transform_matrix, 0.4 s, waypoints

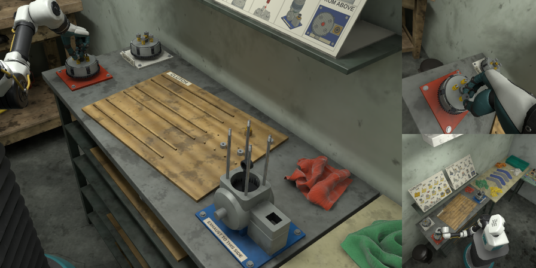R 536 -275 100, 0 1 -100, 87 -50 0, 8, tips 12 35 124, 24 59 125, 6 57 124, -9 41 58, -21 40 53. Base. Camera -787 -653 759, 79 -3 -61, -5 -100 0
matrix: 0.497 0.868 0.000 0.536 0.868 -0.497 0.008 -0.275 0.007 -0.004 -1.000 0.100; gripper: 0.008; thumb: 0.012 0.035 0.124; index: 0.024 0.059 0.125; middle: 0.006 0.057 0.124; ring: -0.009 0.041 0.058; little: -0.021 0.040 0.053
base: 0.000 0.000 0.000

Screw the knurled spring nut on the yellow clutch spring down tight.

matrix: 0.984 0.181 0.001 0.537 0.181 -0.984 0.003 -0.274 0.001 -0.002 -1.000 0.101; gripper: 0.000; thumb: 0.018 0.051 0.118; index: 0.022 0.051 0.122; middle: 0.006 0.052 0.121; ring: -0.010 0.042 0.056; little: -0.021 0.041 0.052
